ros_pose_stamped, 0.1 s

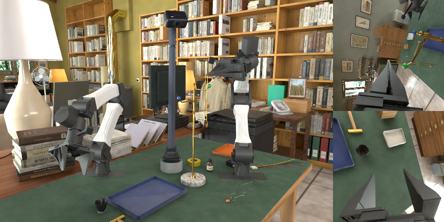R 319 -309 127, 59 -1 -81, 62 -64 45, 75. L 186 140 432, 64 -73 -25, -21 15 -97, 0. Camera 1109 42 466, -98 -6 -18, -6 100 -1
right_pose: {position: {x: 0.3189, y: -0.3086, z: 0.1269}, orientation: {x: 0.863, y: 0.400, z: 0.278, w: 0.133}}
right_gripper: {position: 0.0750}
left_pose: {position: {x: 0.1864, y: 0.1402, z: 0.4319}, orientation: {x: -0.301, y: 0.732, z: -0.578, w: 0.198}}
left_gripper: {position: 0.0000}

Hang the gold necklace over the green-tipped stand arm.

right_pose: {position: {x: 0.3189, y: -0.3086, z: 0.1270}, orientation: {x: 0.863, y: 0.400, z: 0.278, w: 0.133}}
left_pose: {position: {x: 0.1887, y: 0.1433, z: 0.4239}, orientation: {x: -0.298, y: 0.737, z: -0.573, w: 0.199}}
